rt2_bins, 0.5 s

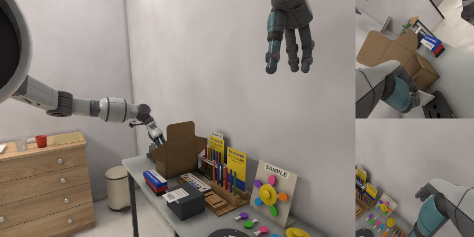R 601 -415 546, 0 0 -100, 100 0 0, 119, tips 21 -14 152, 30 130 154, 6 130 155. L 768 342 99, 33 -10 -94, 17 98 -5, 1, tips 21 -46 153, 31 -67 155, 5 -69 155. Base. Camera 77 -639 542, 63 75 -21, 76 -65 -4

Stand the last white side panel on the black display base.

0 128 128 128 128 128 128 0 128 128 128 128 128 128 128 128 128 129 127 121 125 130 135 255 128 128 128 128 128 128 128 128 128 128 128 128
